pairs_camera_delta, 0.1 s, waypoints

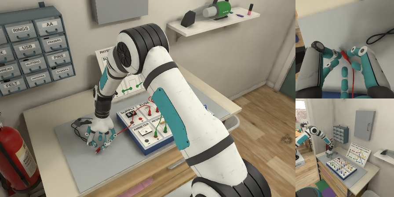R -215 203 964, -16 90 41, 49 -29 82, 36, tips 0 -26 132, 23 -8 144, 15 21 133, -15 21 133, -23 -8 144. Base. Camera 811, 1 -77 -63

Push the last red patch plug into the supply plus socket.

position x=+0 y=+7 z=+6 rotation rx=+0.0 ry=+0.5 rz=+0.6 grip=-1 thumb thumb_x=+0 thumb_y=+0 thumb_z=-1 index index_x=-6 index_y=+3 index_z=-4 middle middle_x=+0 middle_y=+0 middle_z=+0 ring ring_x=+0 ring_y=+0 ring_z=+0 little little_x=+5 little_y=+2 little_z=-2 | base forward=+0 left=+0 turn_left=+0.0
